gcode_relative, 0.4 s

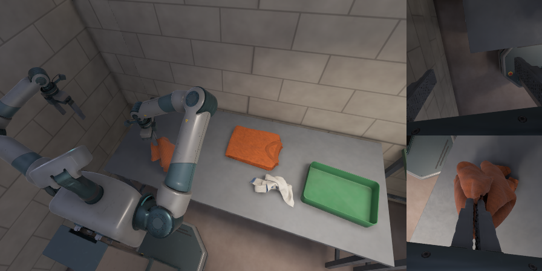R 453 52 380, 0 0 -100, 94 34 0, 5. L 422 512 515, 0 0 -100, 0 -100 0, 128. Base. Camera -42 -505 1342, 52 27 -81, 33 -94 -10

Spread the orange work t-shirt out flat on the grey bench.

T1 G91 G1 X-0.4 Y0.4 Z34.7 A0.0 B0.0 C0.0 S0.0
T2 G91 G1 X-0.1 Y0.1 Z35.2
